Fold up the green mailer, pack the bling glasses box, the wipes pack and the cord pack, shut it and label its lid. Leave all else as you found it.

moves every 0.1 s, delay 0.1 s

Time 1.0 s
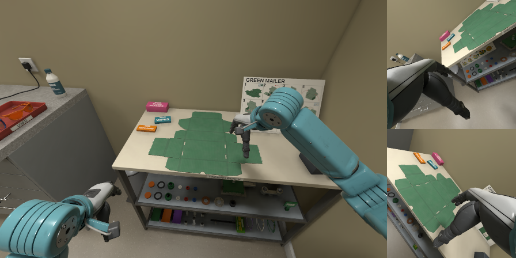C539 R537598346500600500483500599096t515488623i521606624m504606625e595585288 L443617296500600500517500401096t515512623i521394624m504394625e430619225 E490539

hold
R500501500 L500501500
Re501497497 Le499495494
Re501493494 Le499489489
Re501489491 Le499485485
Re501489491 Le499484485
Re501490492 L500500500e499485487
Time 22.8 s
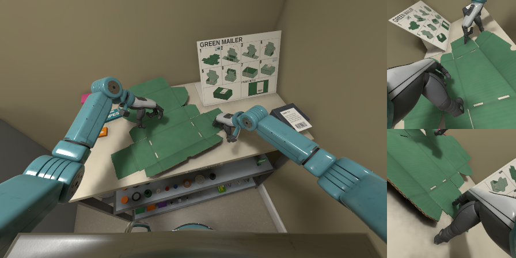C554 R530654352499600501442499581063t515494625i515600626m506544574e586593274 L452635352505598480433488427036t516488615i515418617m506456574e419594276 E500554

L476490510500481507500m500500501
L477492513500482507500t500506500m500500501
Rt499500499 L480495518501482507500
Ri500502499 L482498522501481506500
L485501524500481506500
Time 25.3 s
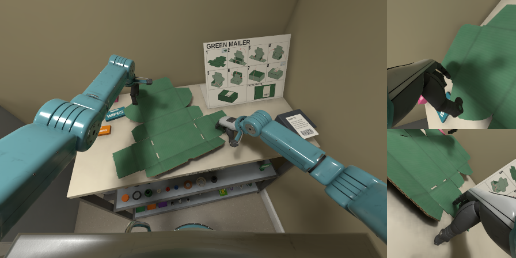C554 R533654346500600501447499585065t515493625i515601625m506544574e590595268 L435634383489598481517483403040t515490615i515416616m506456574e435570297 E500554

R508503485498505500500 L512501501500504500500 B508489519
R507503486498504500500 L511501501500504500500 B507490518
R506503488499503499500i500494502 L510500501500503500500 B506492515
R505503490t500501500 L507500500500502500500 B504494511
R504503493498502499500 L504500500 B503496507
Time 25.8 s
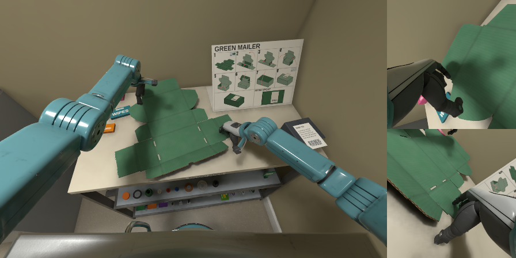C554 R536654340499600502452498588064t515494624i515600625m506544574e594596263 L440634383488598482511483402040t515490615i515416616m506456574e438570297 E500554

B501498504
hold
Rt500499500
hold
hold
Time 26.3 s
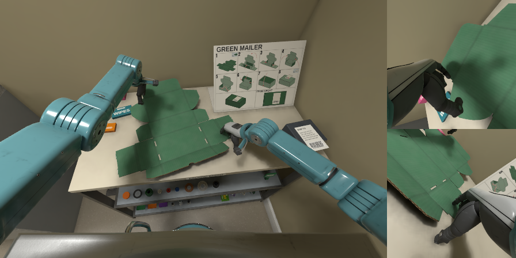C554 R537654340499600501453499588064t515493624i515600625m506544574e594596262 L440634383488598482511483402040t515490615i515416616m506456574e438570298 E500554

R500483500500500500500t500497500i501498501 L508503492500507497500t500503505i500495507
R500466500i501499500 L516506483500513495500t500508509i500493509
R500462501i500503499 L519507477499516494500t495514508i500486507
R500472500t500499500i500505499 L520506477499517493500t499512504i500491503
R500484500 L521507478499517492500t503507501i500493500
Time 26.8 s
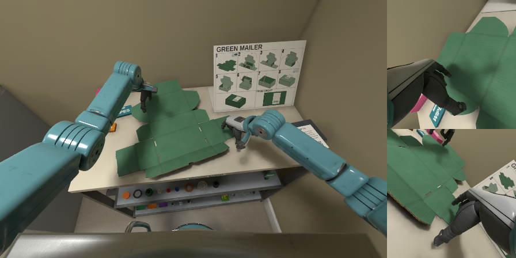C554 R537641340499600501453498588067t515490624i516601625m506544574e598593264 L448637375493598483488483402060t512504624i515401625m506456574e433583289 E500554

L520507478499517493500t503504500
L520506478499517493500
L521506478499516493500
L520506479499516493500
L520506479499517493500e489507491
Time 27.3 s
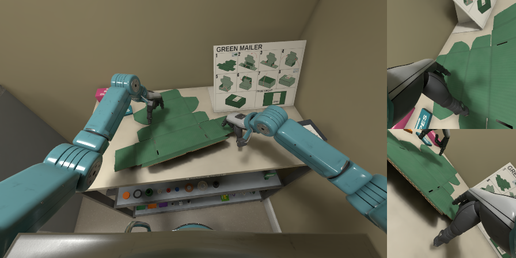C554 R537640339499600501453499588067t515490624i516601625m506544574e598593264 L459640364500599484457485411065t515508624i515399625m506456574e430592282 E500554

L520506478499517493500e489505492
L520507478499516492500
L521507479499516492500
R501499501t500505501i499498500 L520507479499517493500
R504493507501500501500t500510501i499493500 L519509480499517493500
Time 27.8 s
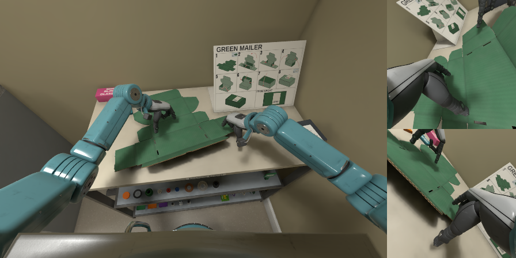C554 R537640339499600501453499588066t515491624i516600626m506544574e598593264 L470643352507598481430492429065t515508624i515399625m506456574e427595278 E500554

R506488510503500501500t500513500i500490500 L517514481499517493500
R499486501504500502500t500511496i500493498 L512521488499516493500
R488488488504499503500t500509491i500492491 L505526495499515493500
R480493477505499503500t500511483i500489483 L501525499500510496500
R476497472505499502500t501509486i501490484 L500521500
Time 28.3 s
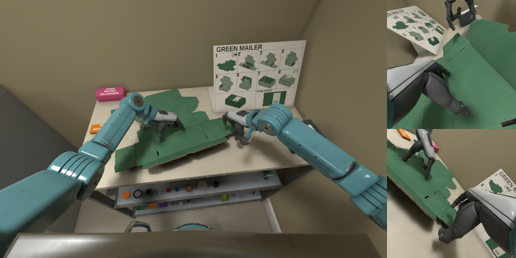C554 R533634337495600508453491588038t516510616i515582617m506544574e599593261 L476654346513597477414500450066t516508624i515399625m506456574e432593280 E500554

R474499470505500502500t500505492i500497493 L500513500
R475500472505500503500t499502499i500500501 Lt497496501
R476500474504499503500t500508498i501493498m500500498
R476500474504499503500t500502499i500498499m500499500 Lt496495502
R476503474505499503500t501507498i501493497m500500498 Lt495494502
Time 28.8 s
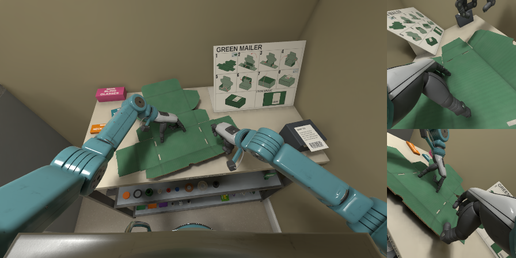C554 R520633323490598517453481586024t516520607i516574608m506544573e596601252 L476654348513597478413501450068t518511624i516400625m506456574e433592282 E500554

R478509475505500502500t500497499i500503499m500500501 Lt494493502
R482518481504500502500t500497500
R487527486504499503500 Lt494493502i499499500
R489532489505499503500t500498500e494507479 Lt493493501
R490532492505499502500 Lt493492501
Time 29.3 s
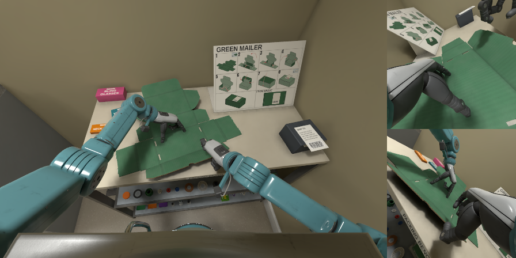C554 R511643313486596525453471583028t516517607i516577607m506544574e591606240 L476654348513597478413500450068t518510624i516399625m506456574e433593282 E500554

R488528504505499502500 Lt494493501i499502500
R487522516504500503500 Lt497486503i500511502m500500498
R489514521503500502500 Lt498480504i500517503m500500497
R492507520 Lt498483503i500512502m500500497
R495496516499500499500 Lt498486503i500508501m500500497
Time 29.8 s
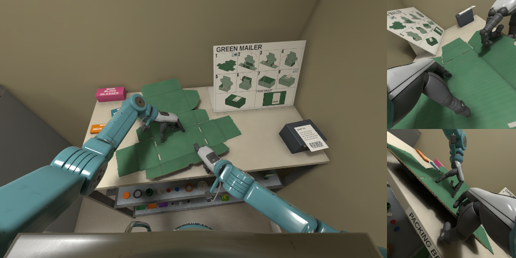C554 R505653319482593531454464581029t516517607i516577607m506544574e583609240 L476654348513597479413501450062t518508624i516407627m506456572e433592282 E500554

R495487512496500499500 Lt498487503m500500497
R496483511496500498500 Lm500500497
R495484513496500497500 Lm500500497
R492483521495502497500 Lt497485503i499508501m500500497
R489483529494504497500 Lt498484503i500509501m500500497
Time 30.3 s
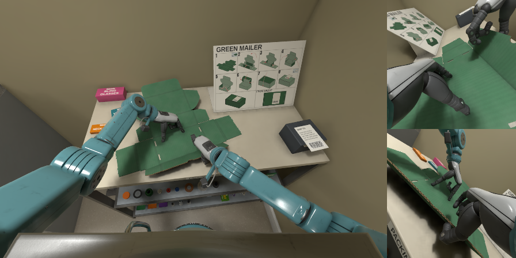C554 R503645326486596525453472584029t516516607i516577607m506544574e580608251 L476654348514597479413501450060t518507625i516407627m506456567e433592282 E500554

R487487535498505499500 Lm500500497
R487494539502507501500 Li500509501m500500497
R487504539504508502500
R488512536504507502500t499501499e474498515 Lm500499498
R492510523t499502499e484497510
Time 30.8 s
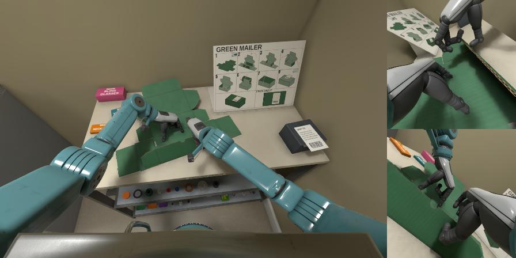C554 R496644344488595528464470588030t516516607i516577607m506544574e567606262 L476654348514597479413502450058t518505625i516410628m506456563e433592282 E500554

Re494499504
hold
R500503502
R501502500
R504496488499498499500
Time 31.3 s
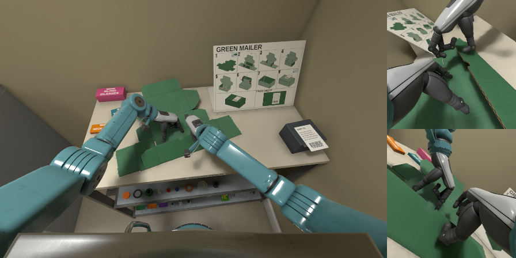C554 R496644346488595529464469588029t516516607i516577607m506544574e565606263 L476654348514597479413502450057t518505625i516410628m506455562e433593282 E500554

R509490475497495499500
R512493468496493498500
R512499468496493498500
R509505472497494499500
R508505477498496500500
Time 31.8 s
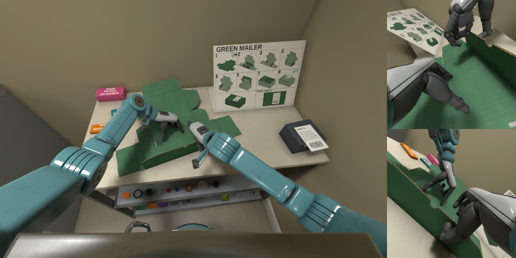C554 R501642331488597523455474586028t516517606i516577607m506544574e576607257 L476654348514597479413502450057t518505625i516411628m506455562e433592282 E500554

R511495479500497500500t500499500
R516482481t499497502i499502502
R523476490499497499500t499492510i499508511e529488501
R529476501497496498500t500489515i499513518
R533478508496496497500t499484515i500513514
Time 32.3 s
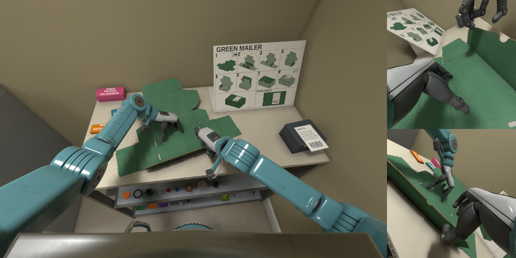C554 R511634324488597521450476583040t515510616i515587620m506544574e589603255 L476654348514597479413501450057t518504625i516411628m506455562e433592282 E500554

R532480512495496497500t501485508i500512506
R528488521495496497500t501489503i500508501
R524496531496495497500t500494500
R521503536496495498500
R519505538496496498500
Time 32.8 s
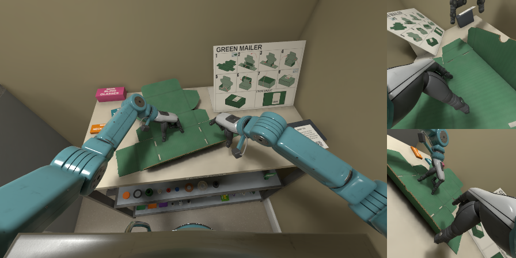C554 R525629336492599513442485580063t515494624i515600625m506544574e599592264 L476654348514597479413501450057t518504625i516411628m506455562e433592282 E500554

R517506539496496497500
R516508538497496497500
R514515535497496497500
R512523531497496498500
R508531524496496498500
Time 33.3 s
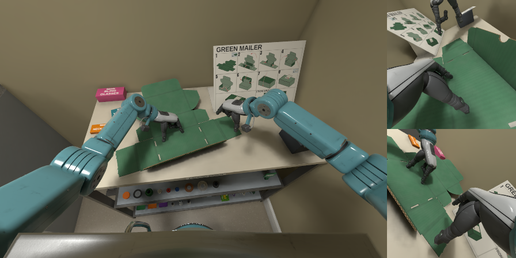C554 R533635354496600506436492576064t515493624i515600626m506544574e594587276 L476654348514597479413501450057t518504625i516411628m506455562e433592282 E500554

R505537518496496497500
R503540512497496497500
R501539507497496497500
R501532503
R500522502 L497511495
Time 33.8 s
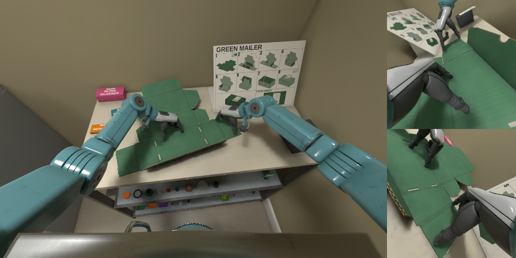C554 R535653359499600500431500572064t515493624i515600626m506544574e584588281 L476654348514597479413501450057t518504625i517411628m506455562e433592282 E500554

R500513501 L497494495t498491502i499501500m500501503
Rt500507502i500498501 L496477496498499501500t498503499i499489497m500501512
Rt500513503i500493502m500500497 L491471501499493502500t499503498i499490497
Rt500520503i501488502 L482477502499487504500t499499498i499496497m500500508
Rt500521503i501486502m500500497 L477484502499483506500t500495498
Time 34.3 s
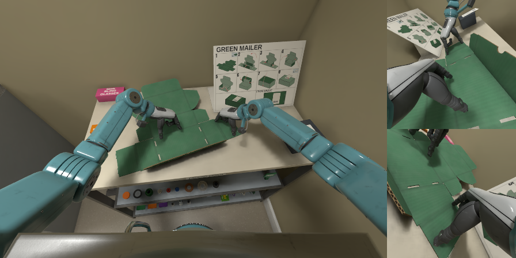C554 R535654360499600501431499572064t515491624i515597626m506544572e583588281 L472644347512597478418497442052t515500625i515409628m506456574e426595278 E500554

Rm500500497 L475486503500481506500t500494494i500501497
R502511497499500499500t500516502i500490502m500500497 L475487503500481506500t500493491i500505490
Rt500510501i500494501m500500497 L475487503499481506500t499496493i500504493
R503512497t500506501i500497501m500500497 L475488504499481507500t500498495i500503493
Rt500507501i500497500m500500497 L475488505499482507500t500488497i501510500m500500498
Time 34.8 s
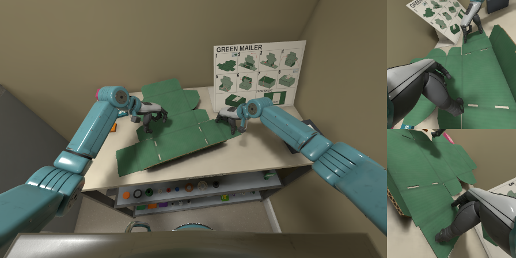C554 R535654360500600500431500572057t515496625i515593627m506544567e583588282 L459637348508598482444489418040t515491617i515415618m506456574e419598272 E500554

Rt500509502i500496501m500500497 L475490507499482507500t498499499i500501498m500500499
Rm500500497 L476492510499481506500m500500501
Rt500510502m500501498 L478496515499481506500t501506500m500500501
Rt500515501i500490501 L479499519499481507500
Rt501520501i501485501 L482501522499482507500
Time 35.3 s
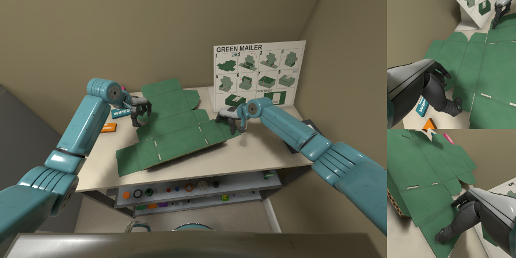C554 R535654360500600501431499572057t515497625i515593627m506544563e583588282 L446633354502598481477483404039t515490615i515417616m506456574e417596273 E500554

Rt501521501i501483501m500501499 L484503524500482507500
Rt501518501i501486501 L484504525500481507500
Rt500509501i500494501 L484504525500481507500
Rt500503500i500499500 L485504525500481507500
Rt500499500i500503499 L484504525500482507500
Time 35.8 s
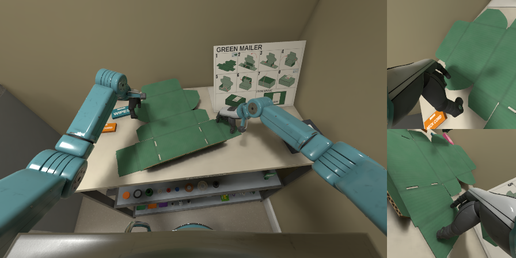C554 R535653360500600501431499572048t515504626i515588628m506545562e583588282 L437635366497598481513481403039t516490615i515416616m506456574e423590282 E500554

Rt500497500i500505499m500499501 L484504525500482507500
Rt500495500i500506499m500499502 L485504524500482506500
Rt500494499i500508499m500499503 L491503515500489504500
Rt500494499m500499504 L497502506500496502500
Ri500504499m500499504
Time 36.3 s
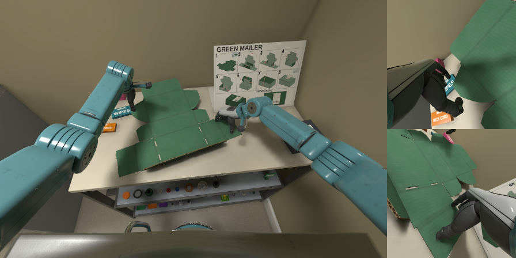C554 R534653360500600500431500572053t515502626i515595627m506544566e582588282 L430636374494598479537482409039t516490615i515416616m506456574e430582291 E500554

Rt500494499m500500504
Rm500500503
Rt500493499m500500503
Ri500502500 L501501501
Ri500502500m500500502
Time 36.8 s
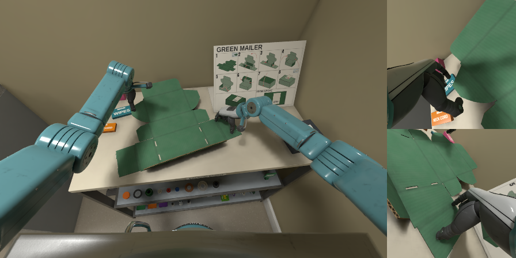C554 R535654360501600500431501572056t515499626i515597626m506543571e582588282 L430636375494598479537483409039t516490615i515416616m506456574e430582291 E500554

hold
Rt500501500i500498500
Rt501508501i501492501m500500499
Rt501516502i501485502m500500497
Rt501515502i501486502 L501507503501500500500
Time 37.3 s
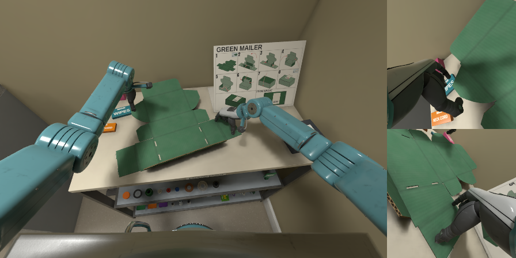C554 R535654360500600500431500572060t515496625i515597626m506544571e582588282 L431636375494598479537483409039t516490615i515416616m506456574e430582291 E500554

Rt500510502i500491502m500500497 L501519505502500501500
Rt500506501i500496501m500500497 L502523504503501502500
Rt500503500i500498500m500500497 L503518499503501502500
Ri500499500m500500497 L504512494503500501500
Rm500501498 L504508490
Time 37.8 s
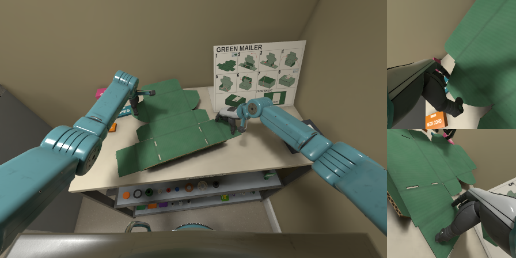C554 R535654360500600501431499572058t514497625i515595626m506544566e583588282 L431644375491598484537488408040t516490615i515415616m506456574e431585289 E500554

Rt501502500i501500500m500501500 L506498487504500502500
Rt502501501i500501500m500500502 L507483485508501504500
Rt502500501i500502500m500500503 L510471482509501503500t499502502i501502503
Ri500503499m500499503 L511466479i502503504
Rm500500503 L512467477501500499500t500503506i503502508
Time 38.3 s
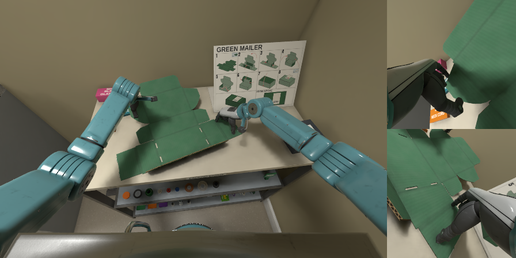C554 R535654360500600501431499572059t512496625i515596627m506544568e583588282 L434634367487599495537500407044t515492617i514410618m506456574e425595278 E500554

Rt503505501i500496501 L512470476500500498500t500503505i503503507
Rt503515502i500488502m501500500 L512475474500500498500t501503505i503503507
Rt504527501i501477501m500500498 L513478473500501497500t501502503e493507489
Rt504530501i501474500m500500497 L513481472499501497500t501503502i502505503
Rt504525501i501478500m500500497 L512483471500500497500t502505501i500501500
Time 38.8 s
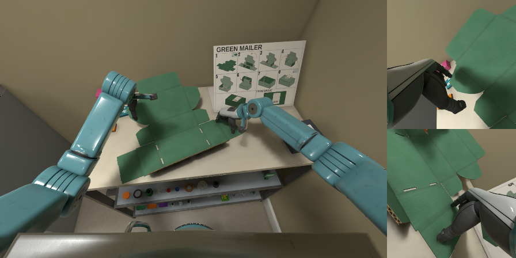C554 R535653360499600501431499572045t513505626i515585628m506544568e583588282 L440620353491600497537501407049t516496624i517410628m506456574e422599271 E500554

Rt503513501i501490500m500500497 L510486473500503497500t499506500i499495498
Rt502503500i500503500m500500497 L507489477500509498500t499504500
Rt502496500i500508500 L504493480499513499500
Rt502493499i500511499m500501498 L503496482500515499500i499498499
Rt502490499i500514499 L502498484500516499500
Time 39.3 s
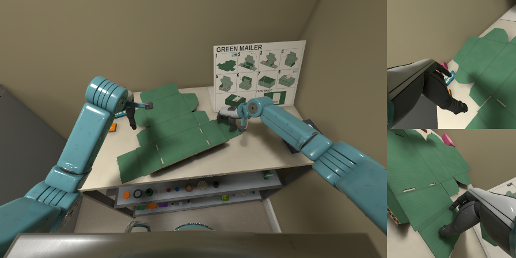C554 R535653361500600501431499572038t514510626i516582628m506544564e583588282 L444615340494600500521501402057t515502624i516405625m506456574e417602263 E500554

Rt501489499i500512499m500500501 L501498484501516498500
Rt501488499i500514498m500499503 L501499484501515498500
Rt502488499m500499504 L502500484501515498500
Rt502489499i500503499m500500504 L502500485501516499500
Ri500505499m500500504 L502501485500516499500
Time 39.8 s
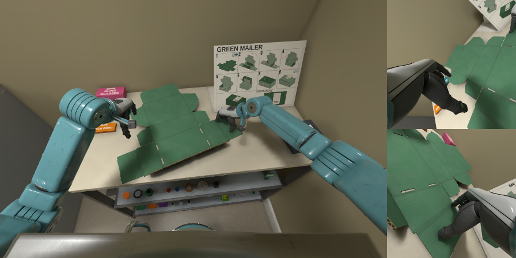C554 R534653361500600500431500572048t513505626i515592627m506544567e582587282 L445614331498600503492503400057t515502624i515404625m506456574e408603254 E500554

Rt502490499 L502502486500516498500
Rt502497500i500501500 L502503486500516498500
Rt501503501i500495501m500500499 L502504487501515498500
Rt501510501i500490501m500500497 L502505488501515499500
Rt501516501i500484501 L502505488501516499500
